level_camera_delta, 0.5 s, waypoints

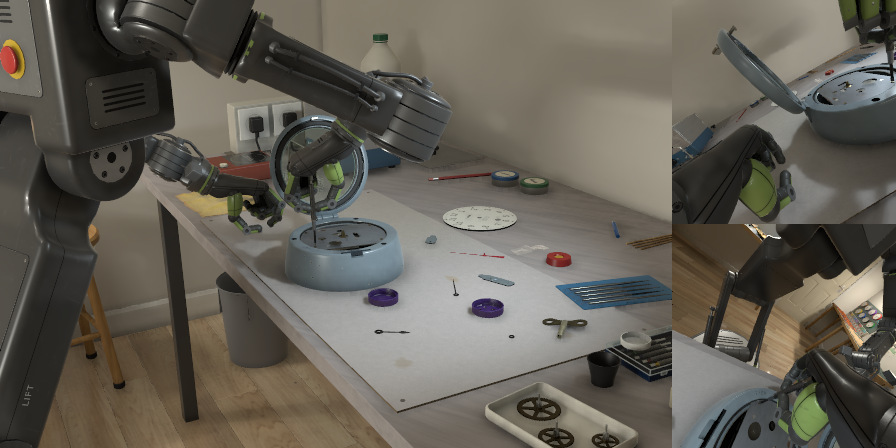R -60 437 1310, -10 99 4, -97 -9 -21, 0, tips 17 36 106, 19 53 109, 6 45 63, -10 43 55, -22 42 50. L -152 528 1491, 36 93 -8, -88 31 -36, 3, tips 17 -34 107, 18 -60 107, 6 -43 74, -10 -40 66, -21 -39 59. Base. Camera 554, -1 33 94, 100 4 0

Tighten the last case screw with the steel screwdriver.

R506501500500609500501t501512494i503488492m500499500r500500501l500500500 L500501500500500500501t500500500i500500500m500500500r500500499l500500500 B500500500
